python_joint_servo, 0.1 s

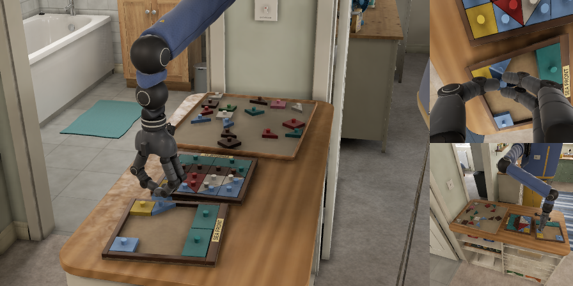R joints 89 13 -109 84 -72 1 2, 790 20 67, 0 0 -100, -93 36 0, 1, tips 0 -14 158, 15 10 160, -15 9 160. Torso joints 834. Base. Camera 439 1244 777, 15 -90 -42, -99 -16 -2
arm.servo_j([1.557, 0.232, -1.904, 1.465, -1.250, 0.022, 0.034])
arm.gripper.move(0.001)
arm.move_thumb(0.000, -0.014, 0.158)
arm.move_index(0.015, 0.010, 0.160)
arm.move_middle(-0.015, 0.009, 0.160)
torso.move(0.834)
base.move(0.000, 0.000, 0.000)

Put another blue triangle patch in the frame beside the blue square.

arm.servo_j([1.544, 0.119, -1.903, 1.318, -1.247, 0.047, 0.007])
arm.gripper.move(0.000)
arm.move_thumb(0.000, -0.012, 0.158)
arm.move_index(0.015, 0.008, 0.160)
arm.move_middle(-0.015, 0.008, 0.160)
torso.move(0.835)
